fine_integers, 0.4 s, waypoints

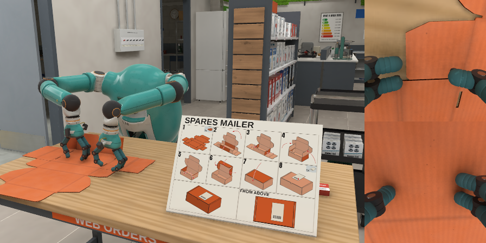R 568 -62 16, 2 1 -100, 5 100 1, 66, tips 0 -42 141, 12 41 143, -12 40 142. L 658 150 21, 0 -14 -99, -5 -99 14, 46, tips 0 32 130, 12 -31 131, -12 -31 131. Base. Camera 1725 821 501, -92 -31 -24, -32 95 -1
56839,-6225,1559,827,31172,127,6583,0,-4236,14148,1151,4069,14261,-1151,4046,14208,65847,15045,2053,29953,-750,122,4619,0,3238,12985,1151,-3058,13080,-1152,-3124,13077,0,0,0

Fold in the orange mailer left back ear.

56744,-6281,-9,788,31211,273,6555,0,-3986,14254,1151,4391,14427,-1151,4083,14212,66094,14976,1784,29951,-745,87,4653,0,3248,12987,1151,-3058,13060,-1151,-3056,13077,17,-11,-3
